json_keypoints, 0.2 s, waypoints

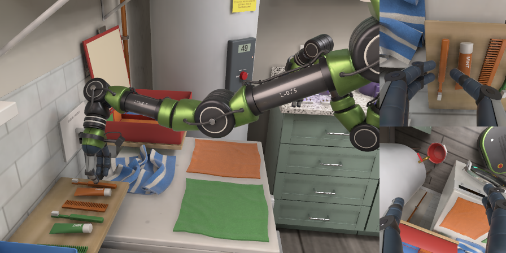R 483 -214 193, 21 1 -98, -87 47 -18, 126, tips 0 -75 146, 12 74 147, -12 74 147. L 661 544 91, 0 0 -100, -55 84 0, 23, tips 0 20 145, 12 -20 146, -12 -20 146. Base. Camera -85 963 628, 62 -67 -42, -73 -68 1
{"right": {"points": [457.9, -215.0, 310.4, 546.2, -247.6, 206.1, 419.6, -179.4, 179.9], "thumb": [0.0, -74.9, 145.6], "index": [11.5, 73.7, 146.7], "middle": [-11.5, 73.7, 146.7]}, "left": {"points": [661.3, 544.3, 210.7, 649.3, 561.9, 90.7, 672.8, 526.1, 90.7], "thumb": [0.0, 20.3, 145.0], "index": [11.5, -19.6, 146.3], "middle": [-11.5, -19.6, 146.4]}, "base": [0.0, 0.0, 0.000]}

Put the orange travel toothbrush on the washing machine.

{"right": {"points": [457.8, -214.9, 310.4, 546.0, -247.5, 206.1, 419.5, -179.3, 180.0], "index": [11.5, 73.6, 146.8], "middle": [-11.5, 73.6, 146.8]}, "left": {"points": [661.5, 543.7, 208.4, 649.7, 561.6, 88.5, 673.1, 525.8, 88.4], "thumb": [0.0, 20.8, 145.2], "index": [11.5, -18.9, 145.9], "middle": [-11.5, -19.0, 145.9]}, "base": [0.1, 0.1, 0.000]}
